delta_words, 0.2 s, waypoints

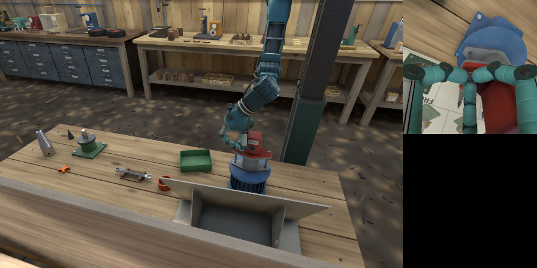R 124 498 646, 0 100 0, 96 0 -28, 8, tips 0 -12 136, 11 7 136, -10 6 136. Base. Camera 692, -1 56 83, 100 1 0

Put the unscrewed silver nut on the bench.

R left 1 up 3 tipaway 0 close 8t500505496i490494493m509495493 B500500500
